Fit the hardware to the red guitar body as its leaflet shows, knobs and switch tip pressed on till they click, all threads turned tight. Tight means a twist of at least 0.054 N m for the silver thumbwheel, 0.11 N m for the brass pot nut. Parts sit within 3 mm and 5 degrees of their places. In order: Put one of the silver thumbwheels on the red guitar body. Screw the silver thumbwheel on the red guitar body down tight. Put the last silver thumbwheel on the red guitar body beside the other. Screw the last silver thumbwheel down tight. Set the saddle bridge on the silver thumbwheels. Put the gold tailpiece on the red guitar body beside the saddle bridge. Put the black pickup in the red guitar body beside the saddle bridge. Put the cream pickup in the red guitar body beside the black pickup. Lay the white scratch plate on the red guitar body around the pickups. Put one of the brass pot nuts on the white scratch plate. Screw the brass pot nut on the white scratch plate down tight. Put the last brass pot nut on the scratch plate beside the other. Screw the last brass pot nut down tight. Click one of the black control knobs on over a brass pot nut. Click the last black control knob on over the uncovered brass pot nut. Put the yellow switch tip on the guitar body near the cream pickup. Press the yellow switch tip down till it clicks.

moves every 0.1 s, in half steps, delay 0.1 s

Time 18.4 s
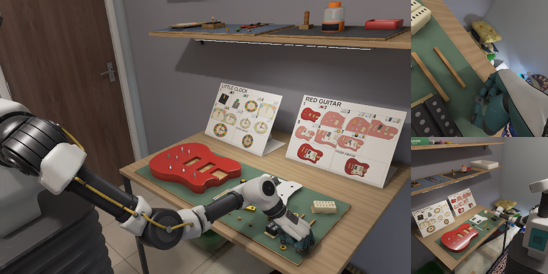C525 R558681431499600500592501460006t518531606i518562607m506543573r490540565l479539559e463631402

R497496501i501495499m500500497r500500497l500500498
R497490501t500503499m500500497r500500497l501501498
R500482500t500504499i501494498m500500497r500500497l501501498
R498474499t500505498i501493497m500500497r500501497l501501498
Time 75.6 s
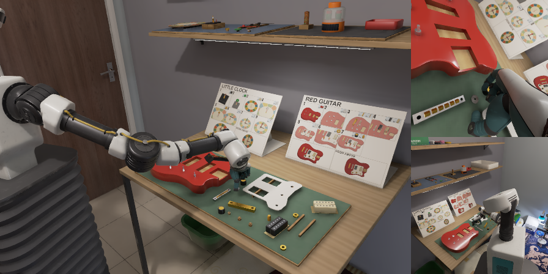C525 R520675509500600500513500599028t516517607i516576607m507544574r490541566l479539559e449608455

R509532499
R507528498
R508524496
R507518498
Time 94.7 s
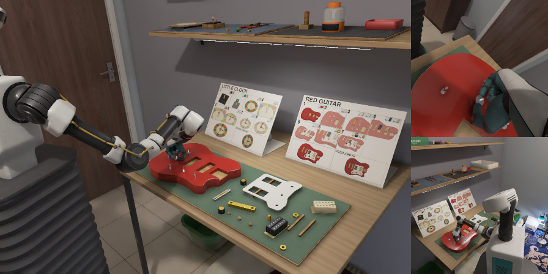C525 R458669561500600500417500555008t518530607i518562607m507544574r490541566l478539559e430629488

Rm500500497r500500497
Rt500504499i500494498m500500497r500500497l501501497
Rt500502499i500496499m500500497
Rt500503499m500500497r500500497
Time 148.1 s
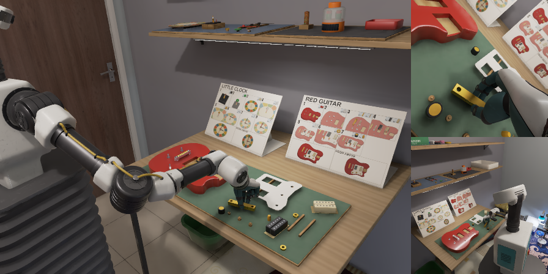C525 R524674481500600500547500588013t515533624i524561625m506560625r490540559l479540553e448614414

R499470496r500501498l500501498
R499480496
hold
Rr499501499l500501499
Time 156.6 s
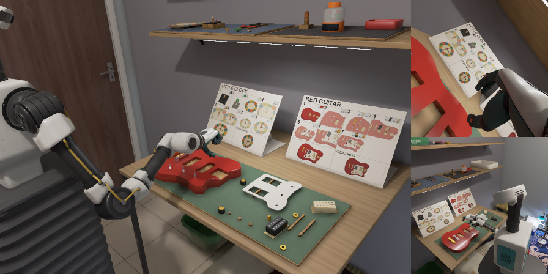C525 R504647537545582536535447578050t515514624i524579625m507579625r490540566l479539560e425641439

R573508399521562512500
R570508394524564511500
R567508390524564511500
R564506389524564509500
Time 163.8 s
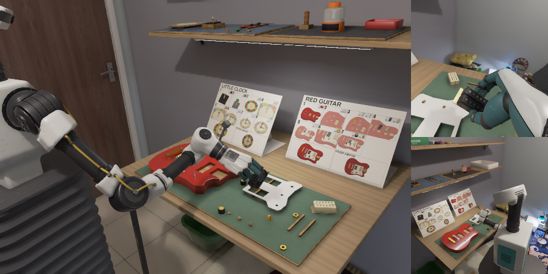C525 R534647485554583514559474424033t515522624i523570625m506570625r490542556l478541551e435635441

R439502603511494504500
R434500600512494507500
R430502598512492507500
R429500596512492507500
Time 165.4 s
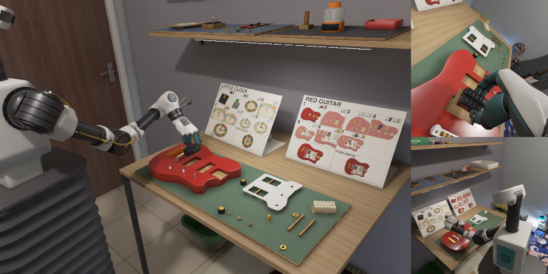C525 R476653556500600500572500431033t514522624i523570625m506570625r490543556l478541551e410620507

R500530494
R500514494
hold
hold
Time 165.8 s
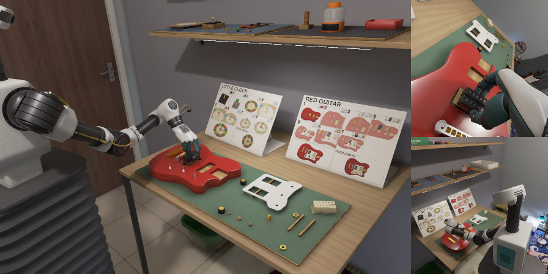C525 R475661556499600499572500431033t514522624i523570625m506570625r490543556l478541551e410621506

hold
R499504496
R499506496501502498500
R498508495499502497500t502517496m500491497
R498508495498502499500
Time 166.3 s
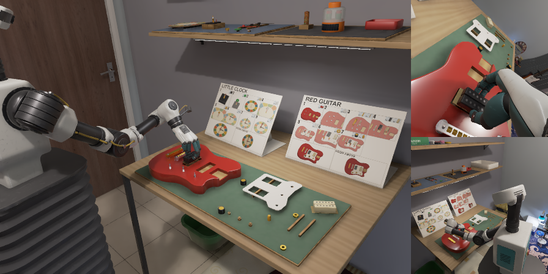C525 R475661557500600500572500431033t514522624i523570625m506570625r490543556l478541551e410620506

R499508496500502500500
R499508496
R498510493
R498510493
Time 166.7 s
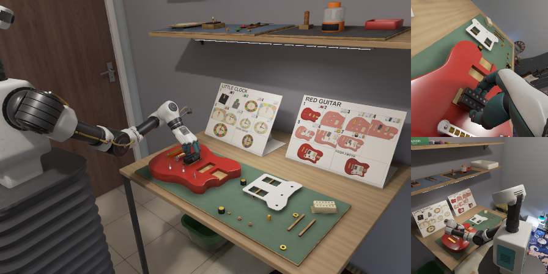C525 R475663557501600499571499430033t514522624i523570625m506570625r490543556l478541551e410620507

R498510493
R500510494
R500510494
R498508495
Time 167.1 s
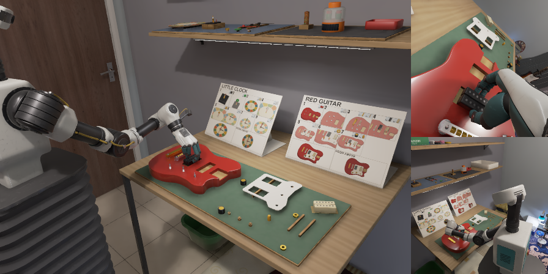C525 R475665557501600499571499430033t514522624i523570625m506570625r490543556l478541551e410620506

R498504495
hold
hold
Rt502512498i499494499m500494498
R498502493t500503500i500498500m500498500
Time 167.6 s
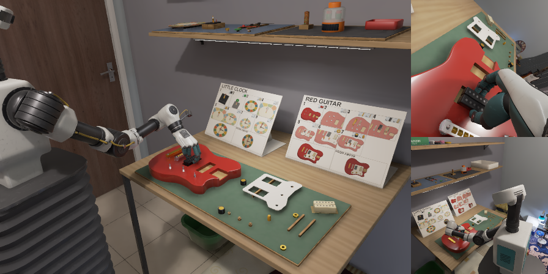C525 R475666557501600499571499430033t514522624i523570625m506570625r490543556l478541551e410620506

Rt500499500i500501500m500501500
Rt500497500i500503500m500503500
Rt500496500i500504500m500504500
hold
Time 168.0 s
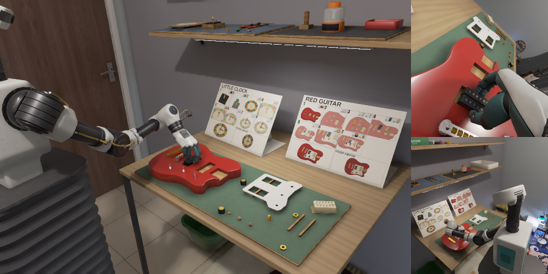C525 R475666557501600499571499430037t515521624i523573626m507573626r490543556l478541551e410621506

Rm500502500
Rt500497500
R499496496t500493500i500504500m500505500r500499502l500499501
R499478496t500492500r500497503l500499503
R503458492501498498500t500496500r500498506l501498507
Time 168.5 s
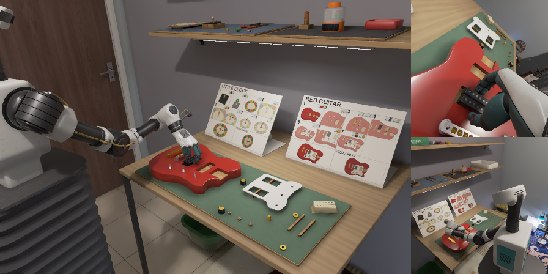C525 R475666557500600499571499430047t515516624i523577626m507577626r490542557l478541551e410620506

R513440481504490495500r500499505
R525434466506480489500t500501500l500500503
R538442448508468484500r500500502l500500502
R547458434508460477500r500500502l500500502
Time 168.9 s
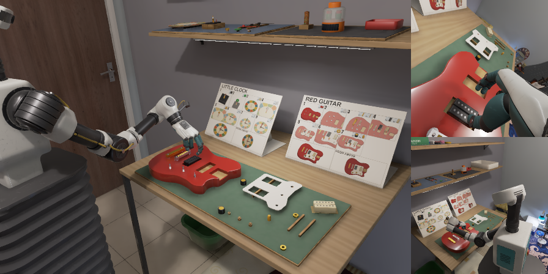C525 R479653553506600502578497438051t515513624i523579626m507580626r490541563l479540557e409624504

R556476422506456472500
R558490415505452470500r500500502
R558500410503450467500
R556504410502450465500
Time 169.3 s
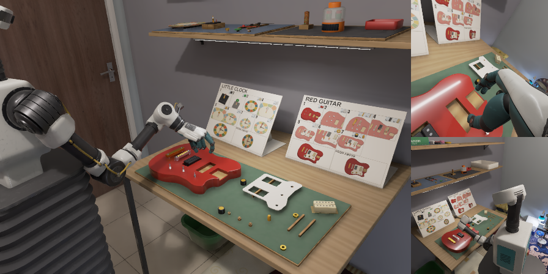C525 R491647537524596512593481468051t515514624i523579626m507580626r490541565l479539559e407638486

R552506410498452463500r500500501
R546506413496456464500
R538504424496464469500
R532504435497470473500
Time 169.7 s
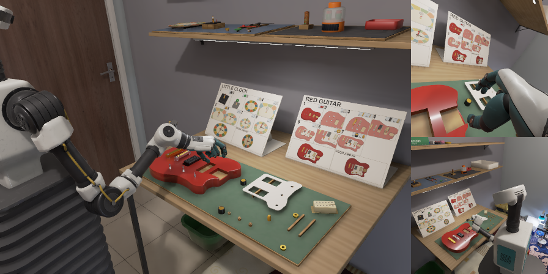C525 R502648520541588522590457501051t515514624i523579626m507580626r490540566l479539559e412647453

R523508453497478480500
R513512469498486487500
R506510483
R503506491501498498500
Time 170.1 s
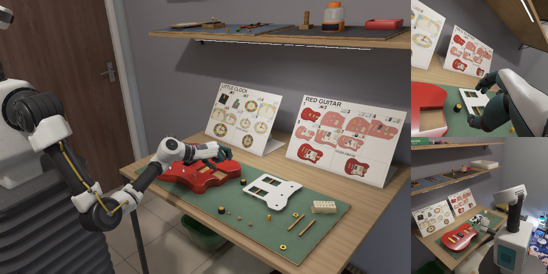C525 R506649512549583527583446514051t515514624i523579626m507580626r490540566l479539559e417644431

hold
hold
hold
B500496501
B501488505
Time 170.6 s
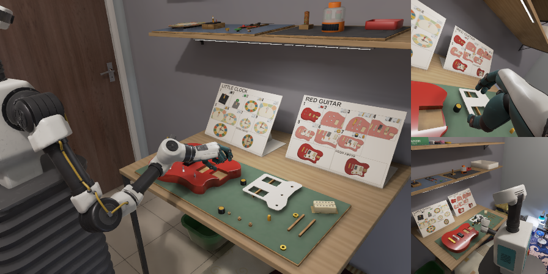C525 R507649512549583527583446515051t515514624i523579626m507580626r490540566l479539559e417644429

B501478509
B502469512
B503461515
B504454518
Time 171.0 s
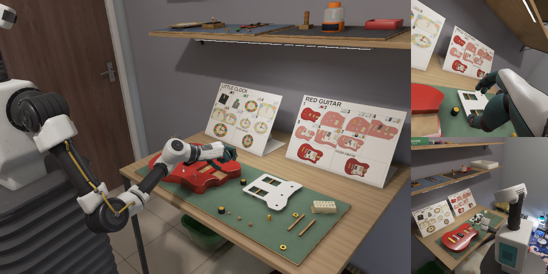C525 R512648511549583528583446517051t515514624i523579626m507580626r490540566l479539559e425643426

B504451520
B504447522
B504447522
B504447521
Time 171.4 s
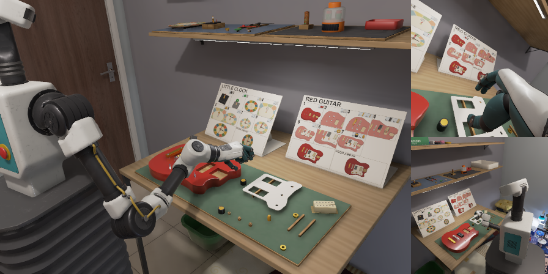C525 R529649510547583531581446522051t515514624i523579626m507580626r490540566l479539559e446644421

B504450520
B503453519
B502460516
B501464512
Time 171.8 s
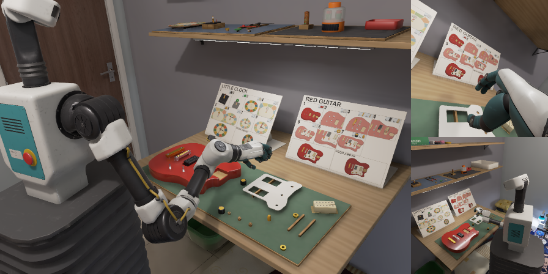C525 R545649510544583534580446526051t515514624i523579626m507580626r490540566l479539559e467644417

B501474509
B502485507
hold
hold
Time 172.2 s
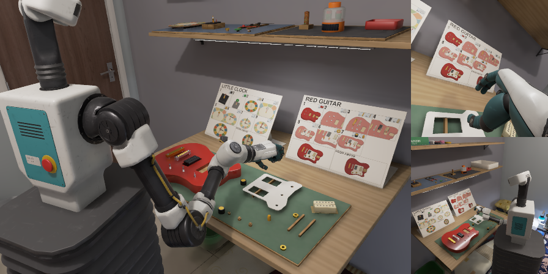C525 R554649510543583535579446529051t515514624i523579626m507580626r490540566l479539559e476646419

hold
hold
hold
hold
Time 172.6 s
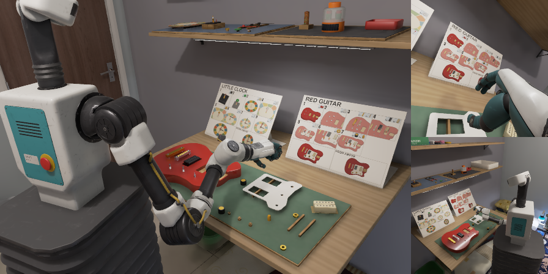C525 R553649511544583535579446529051t515514624i523579626m507580626r490540566l479539559e476646419

hold
hold
hold
hold
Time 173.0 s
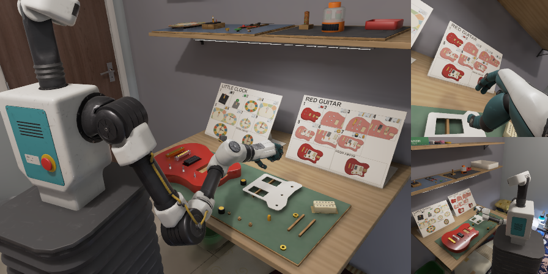C525 R554649510543583535579446529051t515514624i523579626m507580626r490540566l479539559e476646418

R501500498
R512496491494494500500
R524490481483486500500
R541490468471476498500
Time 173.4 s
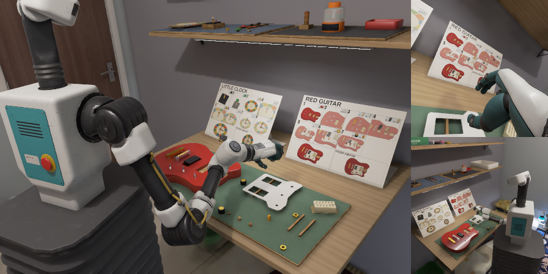C525 R554649510543583535579447531051t515514624i523579626m507580626r490540566l479539559e478645417

R554496458462470495500
R564500447454466487500
R568500442452462485500
R564500440460462492500
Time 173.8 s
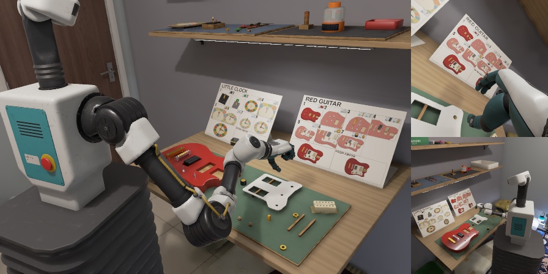C525 R566647501541589520567455559051t515514624i523579626m507580626r490540566l479539559e495632405

R556498444469464504500
R550500450476466513500
R540502461484472515500
R527504473491480518500
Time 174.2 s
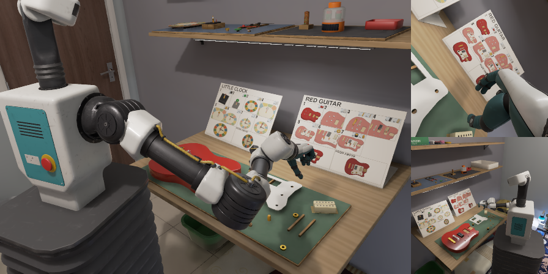C525 R579648488537592508547473584051t515514624i523579626m507580626r490540566l479539559e514603391

R523504477493484519500
R528504476491486518500
R528506474491486518500
R522516474493482521500
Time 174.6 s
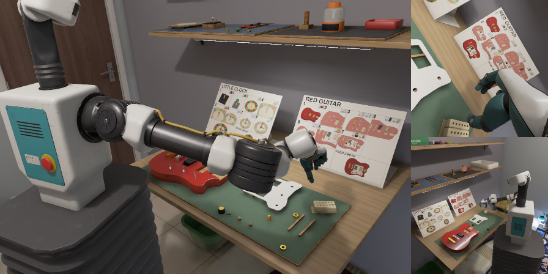C525 R585648482525597506538485591051t515514624i523579626m507580626r490540566l479539559e521586392

R524522470493480521500
R521526471492478523500
R520530473493478521500
R514546479495480515500
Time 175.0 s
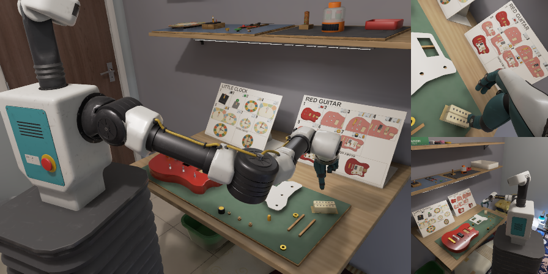C525 R590652475509600503527495596051t515514624i523579626m507580626r490540566l479539559e520597399

R510560484495486509500
R503556492496492505500
R499540497
R497520497
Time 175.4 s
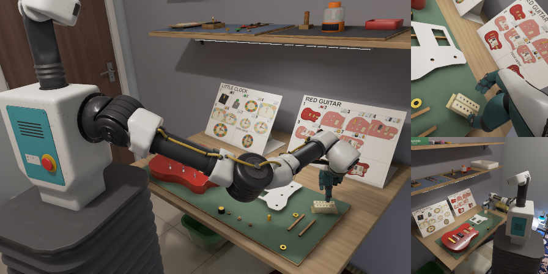C525 R593663472500600500517500599051t515514624i523579626m507580626r490540566l479539559e519606414

R497506497
hold
hold
hold
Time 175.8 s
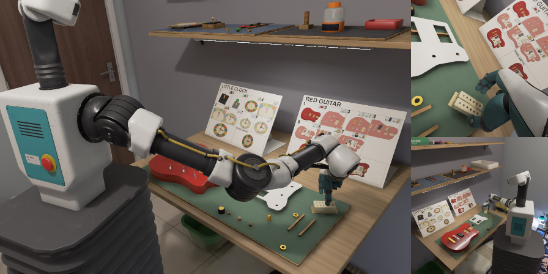C525 R593666472500600500516500599051t515514624i523579626m507580626r490540566l479539559e519607415

hold
R496498501
R494496500
R494496500
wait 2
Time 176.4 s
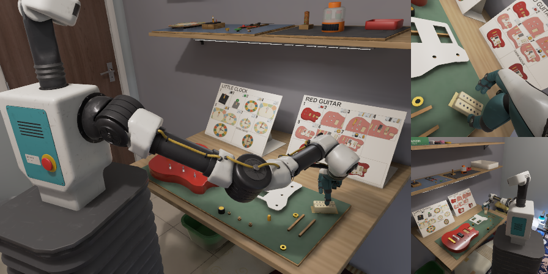C525 R592665472500600500516500599051t515514624i523579626m507580626r490540566l479539559e519607414

R498502499
R499510497
R499522497
R499528497501502498500
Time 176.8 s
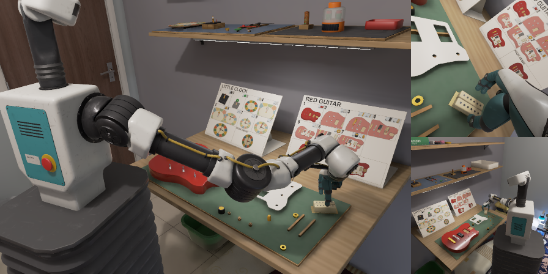C525 R593667472500600500516500599051t515514624i523579626m507580626r490540566l479539559e519607415

R498528499
R498522499
R496518501
R496512501
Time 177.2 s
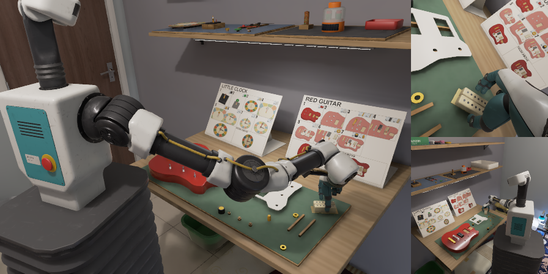C525 R593672472500600500517500598051t515514624i523579626m507580626r490540566l479539559e518609418

R496508499t500505501i500495500m500494500
Rt500505501
Rt500505500i500495500m500494500
Rt500505500i500494500m500494500
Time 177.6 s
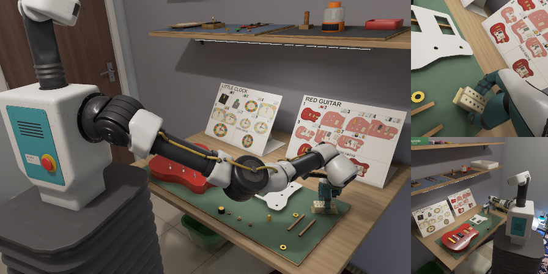C525 R593674472501600500517500598042t515517625i523574626m507574626r490540566l479539559e518610419

Rt500505500i500494500m500494500
Rt500505500i500494500m500494500
Rt500503499i500498499m500498499
Rt501510498i500496499m500496498r500500498l500500499
Rt502517496i499493498m499493497r500500497l501500497
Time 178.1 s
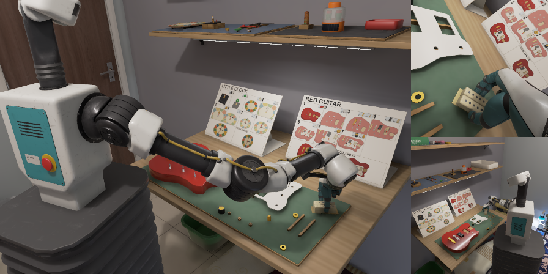C525 R593674472501600500517500598035t515520625i524570626m507570626r490540566l479539559e518610419

Rt502519496i499492498m499491497
Rt501519496i499491498r500500497
Rm500491497r500500497l500500498
Rl500500498
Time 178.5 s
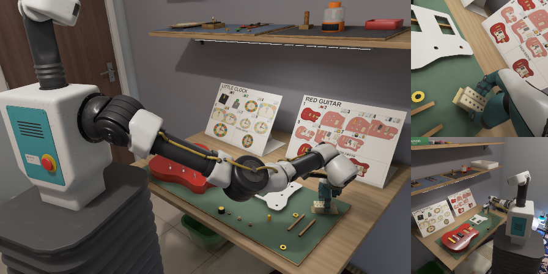C525 R593674472501600500517500598033t515522624i523570625m506570625r490540562l479539556e518610419

R498494499r500500497l500500498
R498488499r500500497l500501498
R496480499
R496476499r500501497l500501498
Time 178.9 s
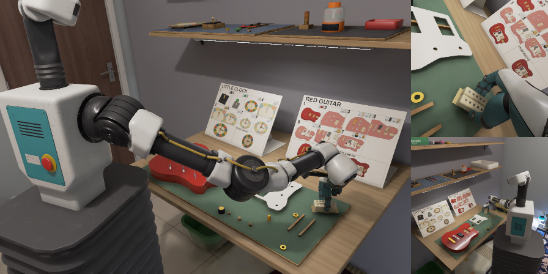C525 R593672472500600500517500598033t515522625i524570625m507570625r491540559l479540554e518610418

R496468501
R496466501
R496476499i499491498r499501499l500501499
hold
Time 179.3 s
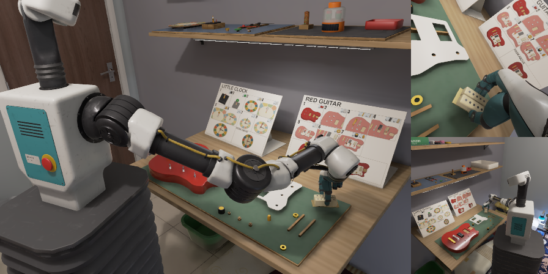C525 R593666472501600500517500598033t515522625i524570625m507570625r491541557l479541552e519608414

hold
Rr500502499
R496496501
R496476501
R495452502500498500500
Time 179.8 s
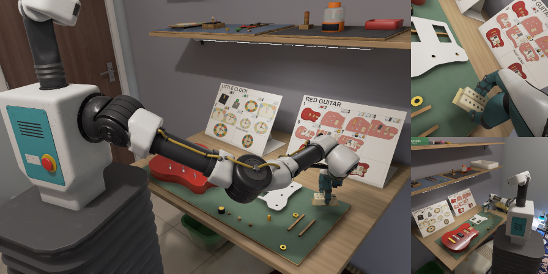C525 R593665472500600500517500598033t515522625i524570625m507570625r490543556l478542551e519607413

R486432516499494496500
R471426532498492489500
R456442546497488473500
R447464553499486461500
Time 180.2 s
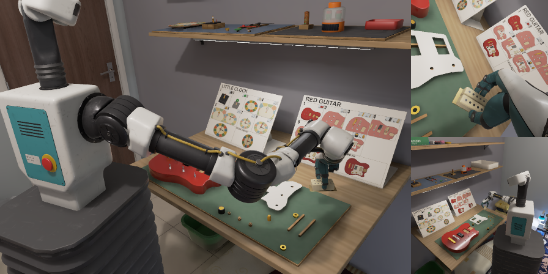C525 R590651476507600499513500599033t515522625i524569625m507570625r490543556l478542551e520601407

R440482559499484455500
R438494559501484451500
R436502560503482450500
R427502567502480458500
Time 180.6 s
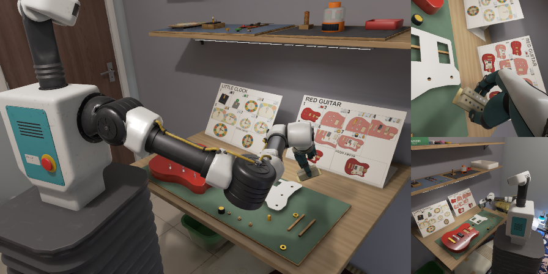C525 R578648489540592501501498600033t515522625i524569625m507570625r490543556l478542551e519598397

R416502578503476469500
R408500584502474484500
R404500582500474494500
R402500577500474500500
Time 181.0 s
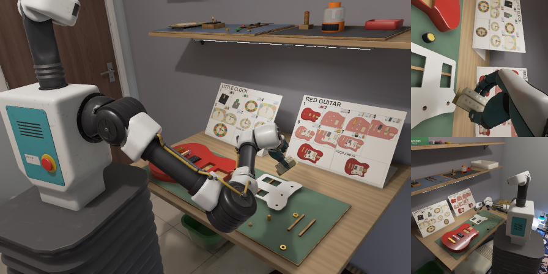C525 R561647505555583512483498599033t515522625i524569625m507570625r490543556l478542551e508620404

R402502571499474502500
R396500569499472502500
R394500564499472502500
R391500561499472502500
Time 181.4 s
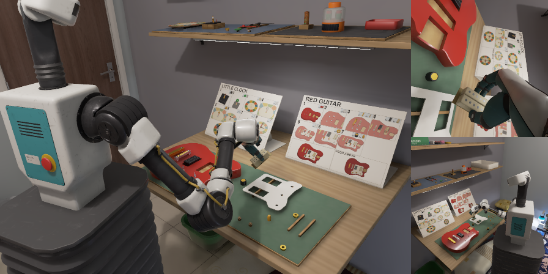C525 R540647521551583522464498593033t515522625i524569625m507570625r490543556l478542551e495636421

R390500556499472502500
R392498552491472512500
R396498547483474524500
R408498541474476537500
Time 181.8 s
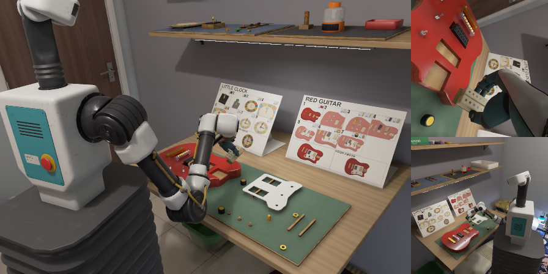C525 R516647533541587528446499584033t515522625i524569625m507570625r490543556l478542551e478644439

R419500537466478547500
R425504532461480548500
R424514528464480542500
R437534520475484527500
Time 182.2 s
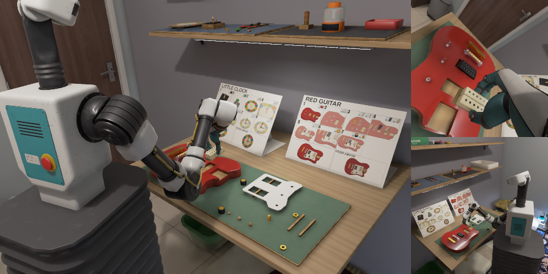C525 R498649540508599508433500574033t515522625i524569625m507570625r490543556l478542551e474639460

R460552511490490511500
R480556501499496504500
R492546499
R499528497
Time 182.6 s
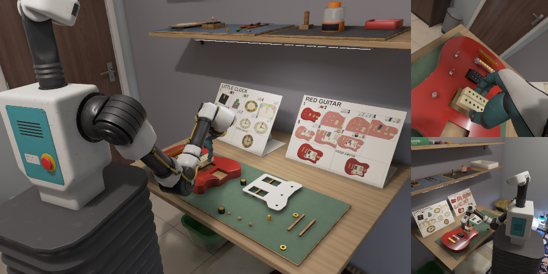C525 R490659541499600500428499570033t515522625i524569625m507570625r490543556l478542551e469637465

hold
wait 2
R497500501
R499504502
R499506502
